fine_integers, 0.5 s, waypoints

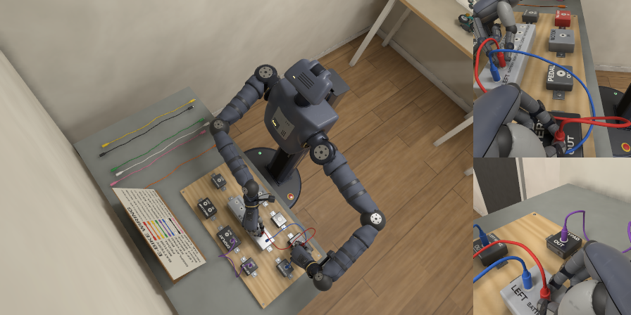R 430 346 69, -29 51 -81, 84 54 4, 0, tips 17 36 124, 16 57 126, 6 44 66, -9 40 58, -20 38 54. L 300 489 65, -55 -23 -80, -44 89 5, 0, tips 16 -36 122, 18 -57 124, 6 -45 62, -10 -42 56, -21 -38 54. Base. Camera 831 455 1448, -33 -31 -89, -84 53 12
42973,34602,6937,-12159,-22644,-4498,0,1725,3609,12387,1580,5709,12597,626,4393,6594,-941,4033,5830,-2030,3818,5423,29968,48863,6462,5926,-24365,1310,0,1606,-3630,12240,1823,-5722,12384,609,-4520,6250,-1028,-4202,5611,-2100,-3825,5373,0,0,0

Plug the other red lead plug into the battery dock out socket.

42924,34637,5550,-12161,-22646,-4489,0,1858,6205,11282,2095,3216,11472,618,4383,6568,-956,4044,5777,-2013,3771,5471,29863,49033,5391,5957,-24371,1149,0,1909,-5758,11340,2004,-3607,11455,609,-4444,6317,-962,-4144,5617,-2024,-3822,5413,8,0,5
